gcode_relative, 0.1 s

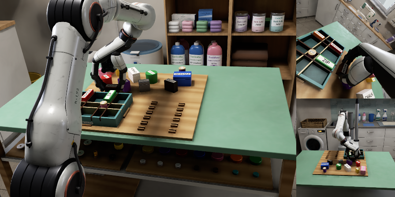R 656 99 54, 1 1 -100, -3 100 1, 47, tips 21 32 177, 34 100 178, 9 99 178, -14 57 94, -30 55 84. Base. Camera -332 -343 559, 84 26 -47, 25 -97 -8

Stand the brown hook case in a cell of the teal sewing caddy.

G91 G1 X-1.0 Y0.5 Z9.9 A0.0 B0.0 C0.0 S29.1
M100 (thumb) 0.0 4.3 -1.1
M100 (index) 0.0 -2.4 0.0
M100 (middle) -0.3 -2.6 -0.2
